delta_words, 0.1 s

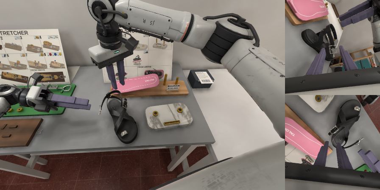R -99 322 352, -4 100 4, -73 0 -68, 25. L -225 372 283, 97 26 2, 25 -92 -30, 45. Head -18 48. Camera 492, 0 74 67, 100 0 0

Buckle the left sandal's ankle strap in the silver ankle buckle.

R down 9 tipaway 1 L right 9 down 2 tipaway 1 cw 1 tipleft 1
